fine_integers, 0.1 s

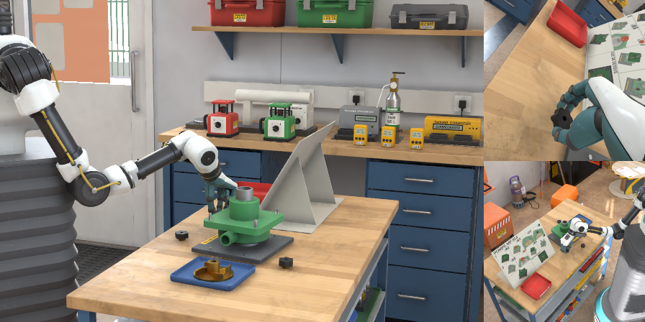R 527 -186 48, 0 0 -100, 86 51 0, 28, tips 14 25 124, 24 67 125, 6 70 126, -10 43 56, -22 42 51. Base. Camera -380 -1958 615, 48 86 -20, 87 -48 1
52747,-18596,4764,-15538,-27295,-6,2802,1420,2548,12418,2394,6706,12514,584,6995,12566,-1022,4270,5596,-2180,4155,5095,0,0,0

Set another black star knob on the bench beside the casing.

52620,-18199,2531,-15569,-27295,-24,1257,1618,4178,12007,2264,5883,12301,580,6200,12343,-1039,4287,5554,-2140,4157,5104,8,-8,-1
